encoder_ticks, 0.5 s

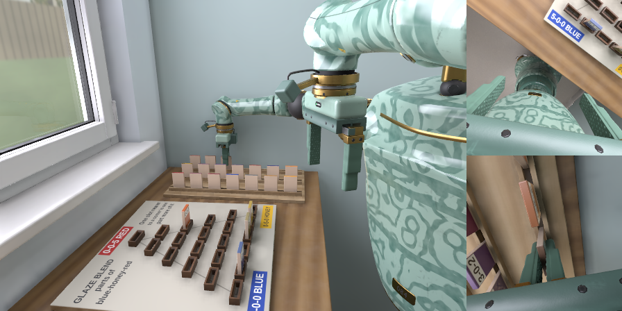R joints 106 95 -98 60 -120 102 -40, 320 -747 53, 1 -1 -100, -46 -89 1, 7. L joints 140 11 -86 109 -87 107 -120, 328 -14 275, 0 0 -100, -7 -100 0, 110. Torso joints 229. Base. Camera 611 428 466, -25 -92 -31, -96 28 -4
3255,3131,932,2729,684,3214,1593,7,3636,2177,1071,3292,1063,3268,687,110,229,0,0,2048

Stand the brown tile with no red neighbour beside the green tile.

3262,3133,1026,2737,570,3340,1570,0,3636,2177,1071,3292,1063,3268,687,110,229,0,0,2048
